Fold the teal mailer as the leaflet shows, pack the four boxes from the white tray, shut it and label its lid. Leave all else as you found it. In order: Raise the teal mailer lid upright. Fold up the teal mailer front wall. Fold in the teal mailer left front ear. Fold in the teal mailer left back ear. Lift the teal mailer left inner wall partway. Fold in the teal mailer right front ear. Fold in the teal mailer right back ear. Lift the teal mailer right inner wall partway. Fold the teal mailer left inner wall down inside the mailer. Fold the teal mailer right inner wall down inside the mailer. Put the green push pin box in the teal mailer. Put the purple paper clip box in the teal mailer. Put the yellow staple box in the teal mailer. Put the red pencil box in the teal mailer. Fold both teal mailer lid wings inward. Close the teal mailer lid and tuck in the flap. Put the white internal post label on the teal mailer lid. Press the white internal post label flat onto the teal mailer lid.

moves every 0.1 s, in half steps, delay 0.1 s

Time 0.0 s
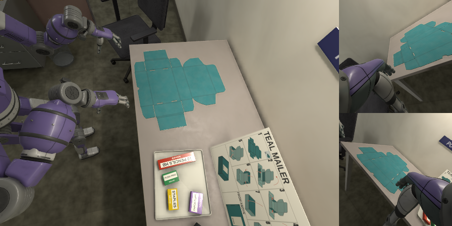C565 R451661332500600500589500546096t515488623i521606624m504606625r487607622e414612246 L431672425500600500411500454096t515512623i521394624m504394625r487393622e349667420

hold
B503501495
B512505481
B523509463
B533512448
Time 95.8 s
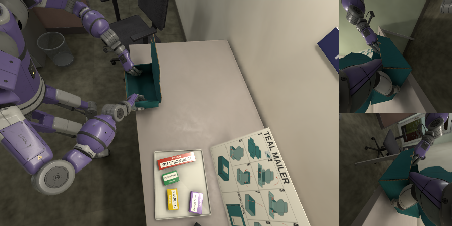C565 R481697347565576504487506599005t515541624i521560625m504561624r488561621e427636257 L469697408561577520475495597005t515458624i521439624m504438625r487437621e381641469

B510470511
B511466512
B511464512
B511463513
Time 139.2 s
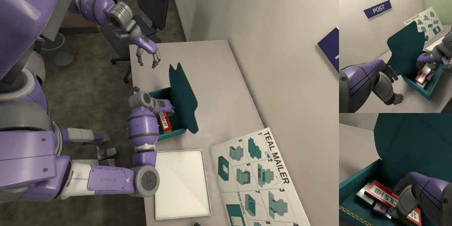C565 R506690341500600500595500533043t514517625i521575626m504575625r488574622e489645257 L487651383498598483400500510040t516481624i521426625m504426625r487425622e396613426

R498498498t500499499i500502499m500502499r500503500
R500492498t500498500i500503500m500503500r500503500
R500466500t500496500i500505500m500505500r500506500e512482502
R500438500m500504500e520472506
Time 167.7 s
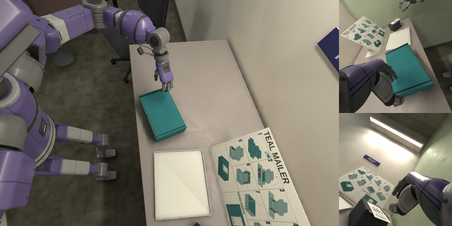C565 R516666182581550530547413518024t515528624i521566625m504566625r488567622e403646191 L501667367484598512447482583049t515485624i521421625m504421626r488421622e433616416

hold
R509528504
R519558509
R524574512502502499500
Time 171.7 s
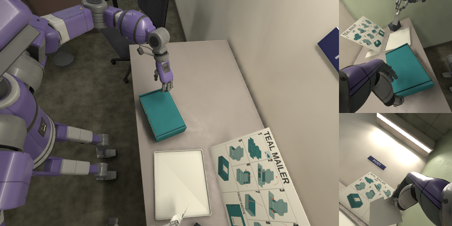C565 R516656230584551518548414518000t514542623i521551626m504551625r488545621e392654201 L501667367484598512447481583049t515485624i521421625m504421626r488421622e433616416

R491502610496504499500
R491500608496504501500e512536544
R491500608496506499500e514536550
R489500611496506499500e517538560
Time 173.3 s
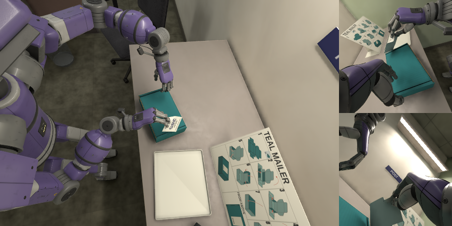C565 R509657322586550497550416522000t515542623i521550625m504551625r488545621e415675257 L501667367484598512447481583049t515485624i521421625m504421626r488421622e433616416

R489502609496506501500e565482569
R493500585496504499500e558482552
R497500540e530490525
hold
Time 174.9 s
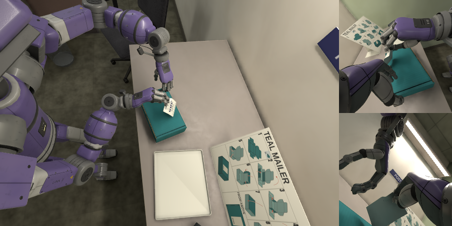C565 R507657338586550494550416522000t516550621i520560627m504562625r489554621e425672267 L501667367484598512447481583049t515485624i521421625m504421626r488421622e433616416

R497506497494488493500e528500459
R492512492489476484500
R492516488486470479500e538498413
R491516490486468481500
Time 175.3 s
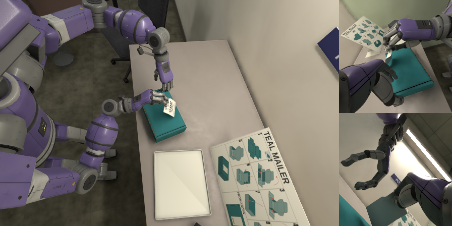C565 R506658338590543501541414532000t516550621i520560627m504563625r489554621e429672260 L501667367484598512447482583049t515485624i521421625m504421626r488421622e433616416

R491514490486468481500
R493514490486468479500e518488431
R493516490486468479500
R493516490486468481500
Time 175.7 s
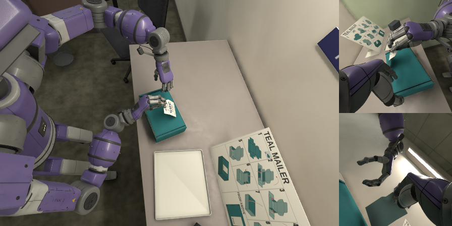C565 R504661336593529521516414549000t516550621i520560627m504563625r489554621e436669240 L501667367484598511447482583049t515485624i521421625m504421626r488421622e433616416

R493514490486468481500
R495512489486470481500
R496508495492482488500
R499504498
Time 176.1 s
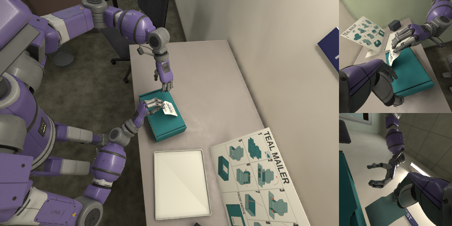C565 R503663335591520537495418558000t516550621i520560627m504563625r489554621e442664230 L501667367484598512447481583049t515485624i521421625m504421626r488421622e433616416

hold
hold
R496510499 L506502486
R491520496501500502500 L511506474
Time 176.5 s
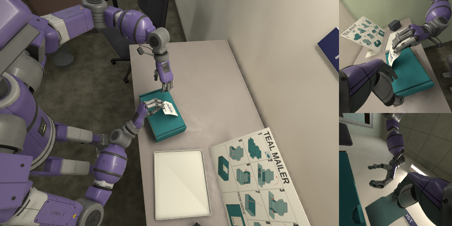C565 R503664335591520537495418558000t516550621i520560627m504563625r489554621e442664230 L502667366484598511447482583049t515485624i521421625m504421626r488421622e433616416

R486526494499500504500 L514508467
R483528492497500505500 L514508467
R481532491497500505500 L514508467
R481534491496500507500 L514508467
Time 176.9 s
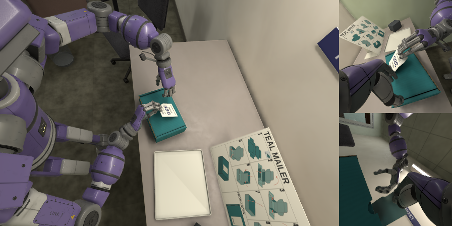C565 R499670333590523537497419559000t516550621i520560627m504563625r489554621e439665229 L505669360484598512447481583049t515485624i521421625m504421626r488421622e438618412

R483532492496500507500 L516508467
R488530495498500507500 L514508469
R495520497499500504500 L509506481
hold
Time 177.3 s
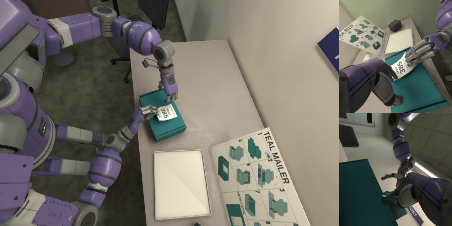C565 R497676332589528536501420560000t516550621i520560627m504563625r489554621e437666228 L507671354484598512447481583049t515485624i521421625m504421626r488421622e442620409

hold
hold
hold
hold
L498498501
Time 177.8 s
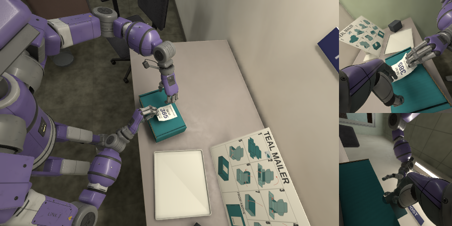C565 R497676332589528536501420560000t516550621i520560627m504563625r489554621e437666228 L507671354484598511447482583049t515485624i521421625m504421626r488421622e442620409

hold
hold
hold
R498500501 L504510478
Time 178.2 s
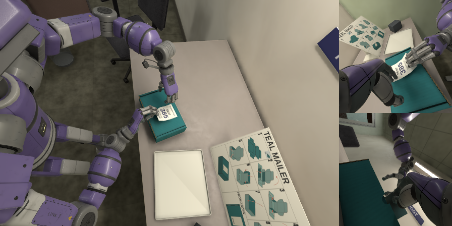C565 R497676332589528536501420560000t516550621i520560627m504563625r489554621e437666228 L507670354484598511447482583049t515485624i521421625m504421626r488421622e442620409

L509520456
R498500499 L510526445
R497500497 L509524450
L505530467
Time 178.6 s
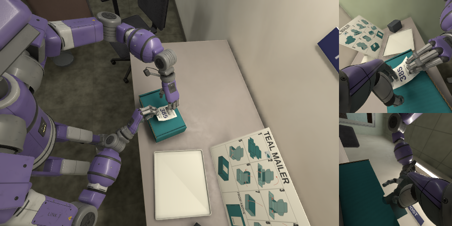C565 R496676332589528536501420560000t516550621i520560627m504563625r489554621e437666228 L509674345484598512447481583049t515485624i521421625m504421626r488421622e446623405

L503530489
L504522501
L510512506502500499500m500499500
L518510512
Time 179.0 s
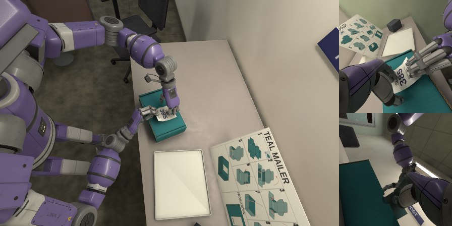C565 R496676331589528536501420560000t516549621i520560627m504563625r489554621e437666227 L510678342484598511447482583047t515485624i521423625m504424624r488421622e448625402

L520508513m500496501
L513510511i499497500
L507514509m499495502
L502514506i499497501m499494502
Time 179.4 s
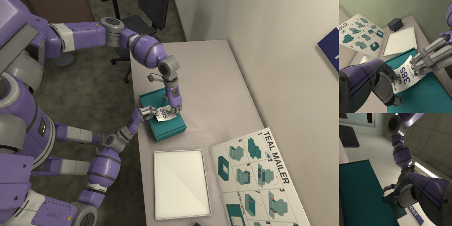C565 R496676332589528536501420560000t516549621i520560627m504563625r489554621e437666227 L513678343485598511447482583047t515485624i521423625m505424624r488421622e449625401

Li500497501
Lm499493502
Li500496500m499492502
R501500502501500502500t501502499i500498499m500504500r500503500
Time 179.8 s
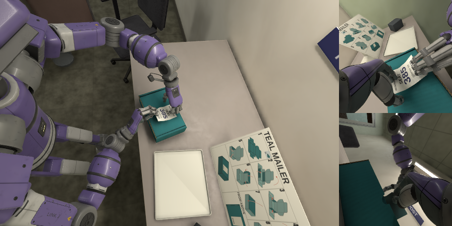C565 R496676332589528536501420560000t516549621i520560627m504563625r489554621e437666227 L513678344485598511447483583047t515485624i521423625m504424624r488421622e449625401

R499496504502504506500t500501500i500499500m500501500r500501500 Li500496501m499491503
R499492504505510511500t500499500i500501500 Li500496501
R499490504511514516500t500499500i500501500m500499500 Lm499490503
R499490504514518519500t500499500i500502500m500501500r500501500 Li500495501
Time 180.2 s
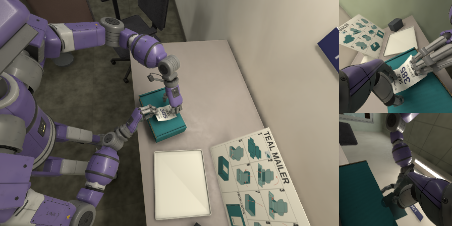C565 R496675332589533532510418557001t516547622i520560627m504564625r489555621e433668230 L513678344485598511446483583047t515485624i521422626m504423625r488421622e449625401

R501490504515522523500t500499499i500503500m500503500r500503500 Lm499490503
R501490504515524525500t500498499i499504500m500503500r500503500 Li500495500m499489503
R502490501515524525500m500501500e472518541
R502490501516524527500m500498500r500501500e474514542 Lm499489503e504498499
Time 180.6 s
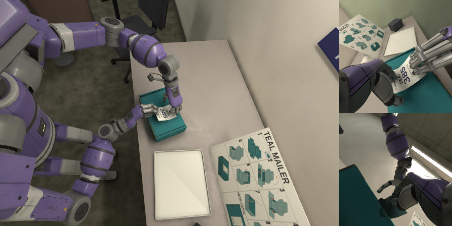C565 R496674333586545522532416544009t516542622i519564627m504567625r489558621e427672238 L513678344485598511446483583048t515485624i521421626m504423625r488421622e449625401

R501488498518526526500m500497500 Lm499488503
R499486496518526526500t501502499m500496500
R494488493516524527500t501503498m500496500 Lm499487503
R489486491516524527500t501504498 Lm499486503
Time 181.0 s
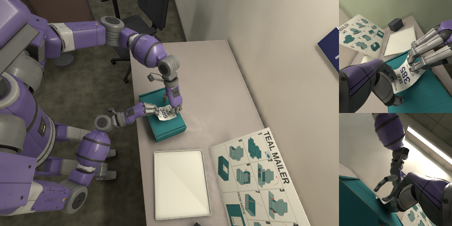C565 R496672332579559514555421526008t516540622i519565627m504563625r489559621e421674247 L513678344486598511447483583048t515485624i521421625m504422625r488421622e449625402

R480484487518524526500t501505498 Li500496500
R475484484515524525500t500505498
R480488487511516516500t500502500 Li500499500
R494496493504508507500t499493502i501500499r499501501 Li500503500
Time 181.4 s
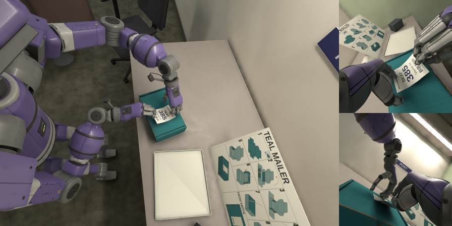C565 R491670329571570509570429509003t517545621i519565627m504561625r489559621e413675254 L514678344486598511446483583052t515485624i521417625m504420625r488421622e449625402

Rt499490503i502498498r499502501 Li500504500
Rt499491502 Lm500490502
Rt499494501i501498499 Lm500490503
Rt499496501r500501500
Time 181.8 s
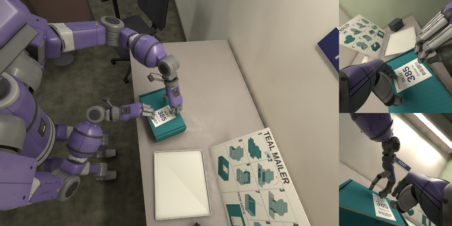C565 R491670328570571509570429508012t516535623i521563625m504561625r488561622e413675254 L514678344486598511446483583050t515485624i521421625m504420625r488421622e449625402

R502500501i500499500 Lm499491503
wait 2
R502502501
Lm500491503
hold
R502502499500496500500t500494500i500505500m500506500r500506500 L497512505m500492503
R501502498499490502500t500489500i500511500m500512500r500510500 L495502505
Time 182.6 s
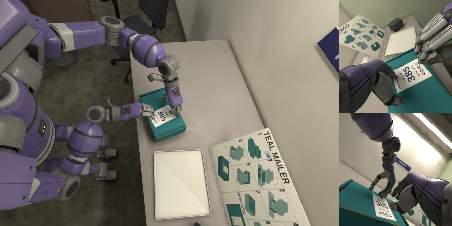C565 R491670329570571509570429509017t515531624i521563625m504562625r488563622e413675254 L514678344486598511446483583050t515485624i521421625m504420625r488421622e449625402

R500504494499486502500t500484500i500515500m500516500r500515500 L493492512
R498504492501484502500t500483500i500517500m500515500r500517500e515498463 L487488527
R498504494501484502500t500482500i500517500m500517500r500517500 L482488538m500498500
R496504495499484504500t500483500i500516500m500517500r500516500 L478492548m500505498
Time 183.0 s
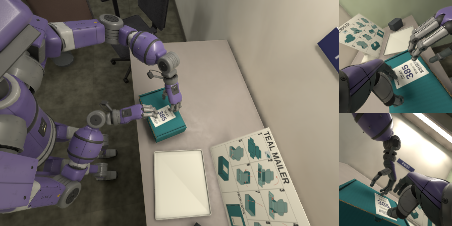C565 R491671328568572517570430517058t515510624i521584626m504583625r488584622e416675247 L511676349484598512446481582053t515485624i521421625m504413628r488421622e446623405

R496504495499484504500r500511500 L478502548m500507498
R498504492499484502500 L480512541m500506498
R498504492499484502500 L486518531
R498504494499484502500 L492518517
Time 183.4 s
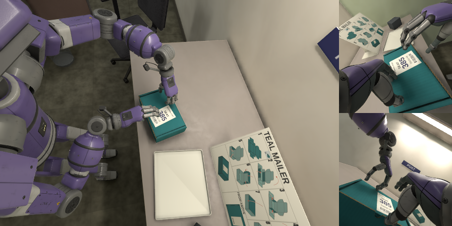C565 R490671327563574524569432526080t515499624i521594626m504594625r488594622e418674240 L507677357484598512447481582049t515485624i521421625m504420625r488421622e440622409

R498510494501488502500 L497516505m500501500
R499520496501492502500
R499530498
R502536499500498500500
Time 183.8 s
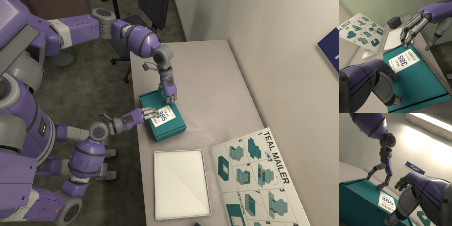C565 R490675326561574528568433530080t515499624i521594626m504595625r488595622e419673236 L507678357485598512447482583048t515485624i521422625m504422624r488421622e440623410

R502538499500498500500
R504542499500496500500e501496487 Lm500499502
R506538500500494500500
R508534500
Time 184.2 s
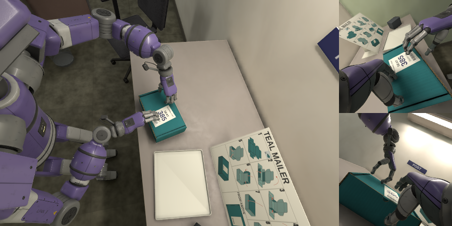C565 R490683326560574529567433532080t515499624i521594626m504595625r488595622e418672233 L507678357485598511446482583048t515485624i521421625m504422625r488421622e440623410

R506528500500496500500 Lm500498502
R505522503
R502516501
Lm499497502
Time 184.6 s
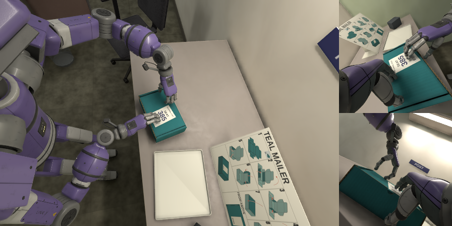C565 R491688326560574531566433533080t515499624i521594626m504595625r488595622e418672233 L507678357485598511446482583048t515485624i521421625m504422625r488421622e440623410

hold
hold
R502502501
R503504503 Lm500496502
R502504506500504500500
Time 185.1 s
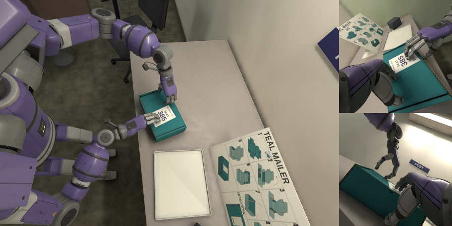C565 R491689326560574530566433533080t515499624i521594626m504595625r488595622e418672233 L507678357485598511447483583048t515485624i521421625m504422625r488421622e440623410

R502504508500506500500
R503502512500508500500
R504500513500510500500 Lm500495502
R504502513500510500500
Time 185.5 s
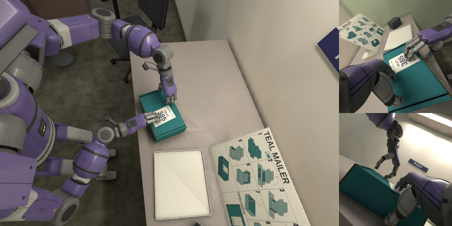C565 R492689328562574527568433530080t515499624i521594626m504595625r488595622e416673238 L507678357485598511446482583048t515485624i521421625m504422625r488421622e440623410

R502500514500510500500
R503500510
Lm499495502
hold
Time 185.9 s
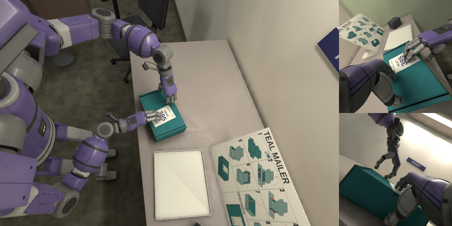C565 R492689330563574524569433526080t515499624i521594626m504595625r488595622e415674242 L507678357485598511446483583049t515485624i521421625m504422625r488421622e440623410

hold
R501502502499500502500
R501504504497500505500 Lm500494502
R504504507497502505500
R505504509499504504500
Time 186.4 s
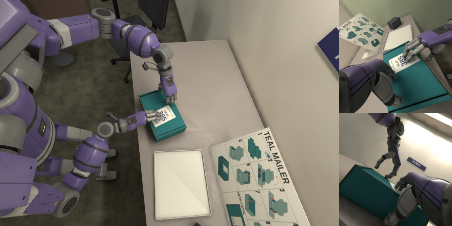C565 R492689330562575524570434527081t515499624i521594625m504595625r488595622e415674243 L507678357485598511446482583049t515485624i521421625m504422625r488421622e440623410

R505504511500506506500i501500500
R504504513498506507500m501499500
R506504515498506507500
R506504515497506505500e508502523
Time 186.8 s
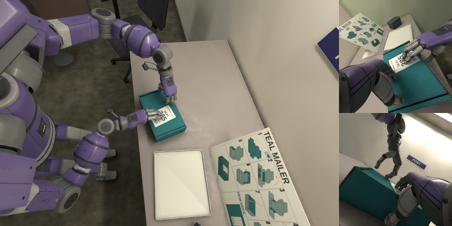C565 R493689332560577521573436524081t515499624i521595625m504595625r488595622e415675248 L507678357485598511446482583049t515485624i521421625m504422625r488421622e440623410

R505504509497504505500 Lm500494502
hold
Rm501498501
Ri501499500m501497501
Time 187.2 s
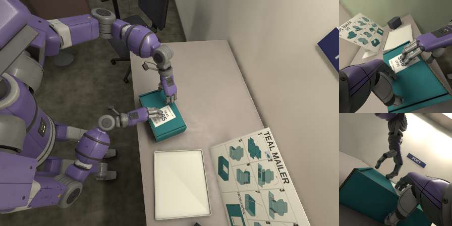C565 R493689333560578518575438523081t515499624i521595625m504596625r488595622e416675249 L507678358485598511446482582049t515485624i521421625m504421625r488421622e440623410

R502506501
R504506486499494502500m500497501 L498504499
R507506467499490502500i500499500 L495496491m500494502
R510506454499490502500 L497494476
R508506448501490502500i499498501m499495500 L500494463
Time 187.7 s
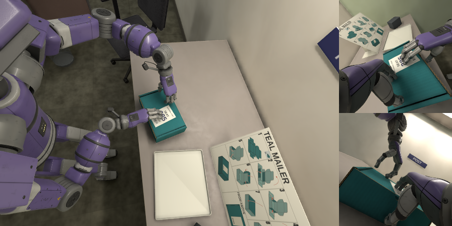C565 R494689330558578521574438526082t515499624i522595625m505596626r488595622e417674242 L507677357485598512446482582051t515485624i521421625m504417627r488421622e440623409

R496506455501490502500 L501500460
R484508465499490502500i499497501 L501506465m500504499
R474508474499492502500e494490456 L501512475m500505498e512502490
R470508481499492502500m500494500 L503514482m500504498
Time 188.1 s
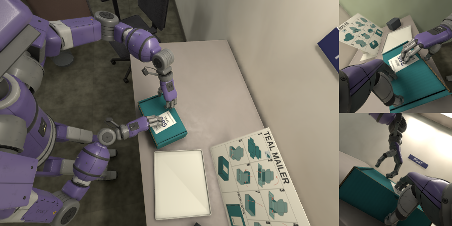C565 R493689322557578525572438532082t515499624i521596626m504596626r488595622e417672231 L507678349484598512447481582050t515485624i521421625m504419626r488421622e444624407

R470508496501492502500i500496500m500493500 L512512476m500502499
R475508513501494502500i500495500 L518508462m500499501
R478506527m500493500 L526506451m500497501
R480506533 L525506449i500496500r500498500
